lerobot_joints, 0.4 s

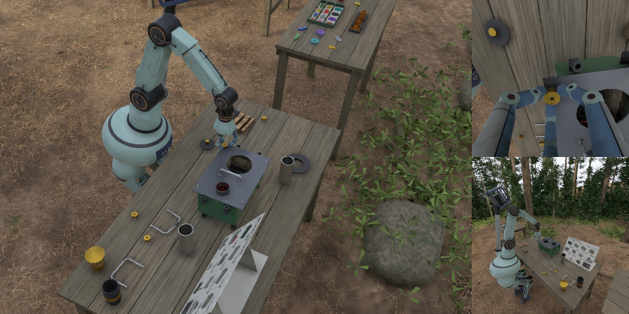R joints 5 2 120 1 47 32, 360 -30 191, 0 0 -100, 79 -61 0, 21, tips 0 -16 146, 17 11 146, -17 10 146. Torso joints 167. Base. Camera 955 -1329 1575, -27 65 -71, 90 42 5
{"j1.pos": 4.7, "j2.pos": 1.7, "j3.pos": 120.0, "j4.pos": 1.2, "j5.pos": 47.2, "j6.pos": 32.0, "grip.pos": 15, "thumb_x.pos": 0.0, "thumb_y.pos": -16.2, "thumb_z.pos": 146.5, "index_x.pos": 17.4, "index_y.pos": 10.6, "index_z.pos": 146.3, "middle_x.pos": -16.7, "middle_y.pos": 10.3, "middle_z.pos": 146.0, "t1.pos": 167.0, "forward.pos": 0.0, "left.pos": 0.0, "turn_left.pos": 0.0}

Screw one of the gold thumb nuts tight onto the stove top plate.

{"j1.pos": 4.4, "j2.pos": 1.9, "j3.pos": 119.7, "j4.pos": 1.1, "j5.pos": 47.3, "j6.pos": 84.3, "grip.pos": 5, "thumb_x.pos": 0.0, "thumb_y.pos": -8.4, "thumb_z.pos": 142.8, "index_x.pos": 3.8, "index_y.pos": 5.3, "index_z.pos": 140.2, "middle_x.pos": -4.1, "middle_y.pos": 3.7, "middle_z.pos": 139.9, "t1.pos": 167.0, "forward.pos": 0.1, "left.pos": 0.0, "turn_left.pos": 0.0}
